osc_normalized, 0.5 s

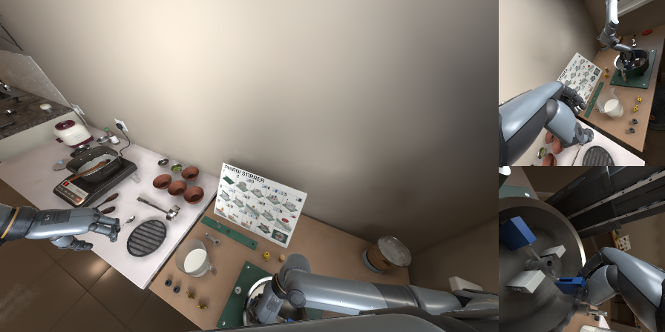R 182 -35 119, 24 43 -87, -89 45 -3, 10, tips 17 33 124, 25 58 125, 6 59 125, -14 43 56. L 323 377 397, 1 -1 -100, -42 91 -1, 40, tips 17 -19 124, 26 -75 124, 6 -75 125, -13 -40 67. Base. Head -4 46. Camera 131 -6 850, 69 -5 -72, -7 -100 0

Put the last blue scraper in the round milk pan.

[0.001, 0.000, -0.026, 0.000, 0.000, 0.000, 1.00, 0.000, 0.000, 0.000, 0.000, 0.000, 0.000, 0.000, 0.000, 0.000, 0.000, 0.000, 0.000, 0.000, 0.000, 0.000, 0.000, 0.000, 0.000, 0.17, 0.000, 0.000, 0.000, 0.000, 0.000, 0.000, 0.000, 0.000, 0.000, 0.000, 0.000, 0.000, 0.000, 0.000, 0.000, 0.000, 0.000]
